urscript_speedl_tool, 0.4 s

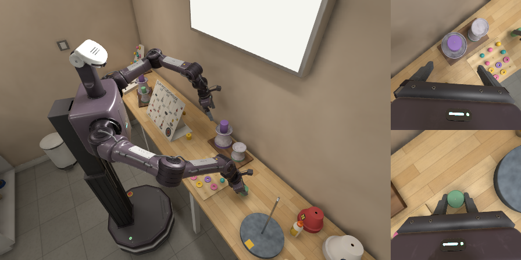R 227 984 583, 49 87 2, 4 0 -100, 39. L 74 753 965, 34 94 -5, -14 0 -99, 110. Base. Camera 1034, -3 68 73, 100 4 0

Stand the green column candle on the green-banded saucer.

speedl(in_tool([0.069, -0.101, -0.112, 0.15, 0.00, -0.26]), a=5) # right
rq_move(179) # right
speedl(in_tool([0.000, 0.000, 0.000, 0.00, 0.00, 0.00]), a=5) # left
rq_move(0) # left
set_base([0.000, 0.000, 0.000])
